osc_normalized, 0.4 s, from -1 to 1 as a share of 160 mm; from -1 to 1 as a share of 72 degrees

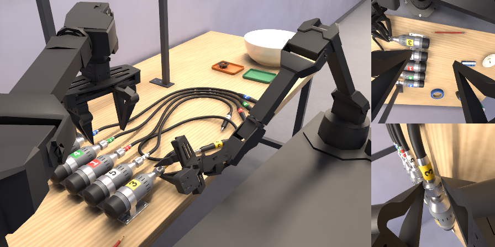R 360 8 46, 82 36 -44, -46 -4 -89, 27. L 303 186 284, 1 4 -100, 0 100 4, 66. Camera -145 470 613, 57 -63 -53, -75 -66 0

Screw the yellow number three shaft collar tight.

[-0.002, 0.005, 0.006, -0.048, 0.167, 0.016, 0.42, 0.000, 0.000, 0.000, 0.000, 0.000, 0.000, -1.00]
